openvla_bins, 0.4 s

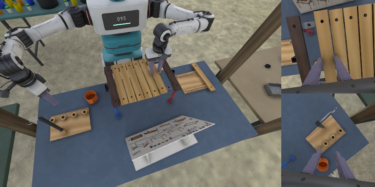R -448 32 664, -3 50 87, -84 -48 25, 46. L 86 -136 798, -3 50 86, -95 24 -17, 40. Base. Camera 854, 3 -50 -86

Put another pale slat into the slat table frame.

128 128 128 128 128 128 92 128 129 129 128 129 127 103 128 128 128
